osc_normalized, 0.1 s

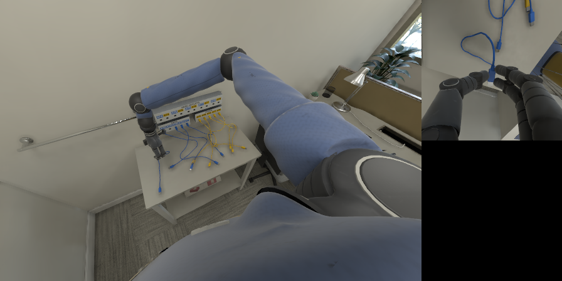R 702 37 189, -4 9 -100, -95 -30 1, 9, tips 0 -17 176, 15 16 178, -15 14 178. Base. Head -27 51. Camera 126 -39 920, 56 -28 -78, -45 -89 0

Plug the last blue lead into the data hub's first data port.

[0.095, -0.014, 0.021, 0.001, 0.006, -0.218, 1.00, 0.000, 0.000, 0.000, 0.000, 0.000, 0.000, 0.000, 0.000, 0.000, 0.000, 0.000, 0.000, 0.000, 0.000]
